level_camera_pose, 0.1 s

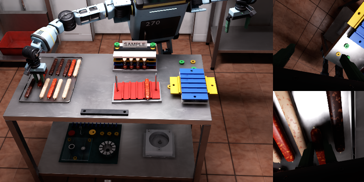R -617 1199 1376, 0 100 1, -100 0 6, 23. L 533 937 1486, 0 100 -1, -96 0 -29, 110. Base. Camera 1228, -2 69 73, 100 3 0
R346800594500600501400500506023 L633734622500600499404500471110 B500500500

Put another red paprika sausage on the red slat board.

R350792594500600501400500506021
